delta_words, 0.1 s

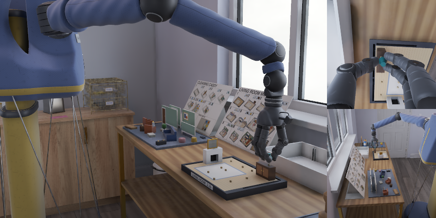R 367 399 1249, -4 100 -3, -92 -5 -40, 9, tips 0 -17 175, 15 15 177, -15 14 177. Base. Camera 508, 0 18 98, 100 2 0

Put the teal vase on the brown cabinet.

R right 1 down 3 away 3 tipaway 0 close 9t500511496i500490496m500493497 B500500500
